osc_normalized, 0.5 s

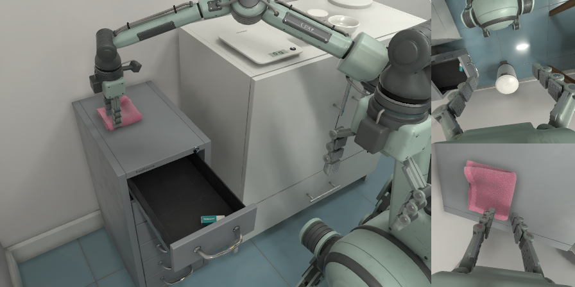R 572 -684 671, -1 -24 -97, 1 97 -24, 38. L 407 -5 870, 0 0 -100, 0 100 0, 116. Camera 809 192 1283, -43 -64 -63, -84 54 2

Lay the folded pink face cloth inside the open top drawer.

[0.019, -0.003, -0.167, 0.000, 0.000, 0.000, 0.35, 0.000, 0.000, 0.000, 0.000, 0.000, 0.000, -1.00]
